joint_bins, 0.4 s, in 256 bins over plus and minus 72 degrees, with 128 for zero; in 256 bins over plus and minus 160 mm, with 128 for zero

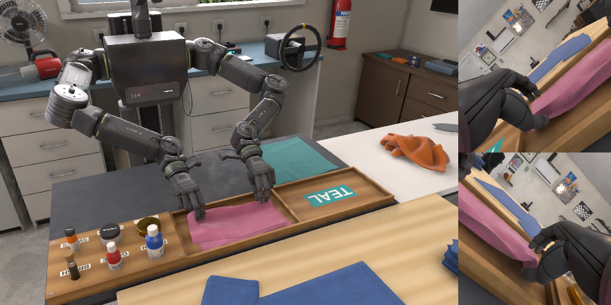R joints 88 16 -116 86 12 -60 109, 657 -9 35, 49 3 -87, 87 6 50, 33, tips 13 17 104, 20 62 105, 5 62 105, -8 35 53, -18 33 50. L joints 64 44 -81 96 4 -48 80, 662 171 42, 50 -3 -86, -86 6 -50, 32, tips 13 -17 104, 20 -62 106, 5 -62 105, -8 -34 55, -18 -33 50. Torso joints 638. Base. Camera 1345 -188 618, -81 32 -49, 37 93 -1

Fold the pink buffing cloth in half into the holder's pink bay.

140 133 130 146 155 123 118 179 128 117 128 128 139 128 128 140 128 128 127 129 128 128 128 138 136 126 146 158 111 115 172 128 139 128 128 117 128 128 118 128 128 128 128 128 128 128 128 128 128 128
